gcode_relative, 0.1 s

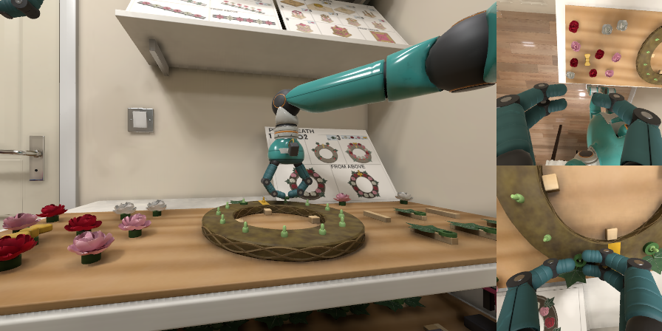R 628 -183 899, 0 1 -100, 9 100 1, 9, tips 0 -14 129, 12 12 130, -12 12 131. L 480 284 1179, 0 0 -100, 0 -100 0, 32, tips 0 25 130, 12 -24 131, -12 -24 131. Base. Head -9 0. Camera 184 -15 981, 99 -16 0, -16 -99 0

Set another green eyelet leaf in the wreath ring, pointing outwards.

T1 G91 G1 X0.1 Y-0.3 Z-2.1 A0.0 B0.0 C0.0 S5.4
T2 G91 G1 X0.0 Y0.0 Z0.0 A0.0 B0.0 C0.0 S32.5
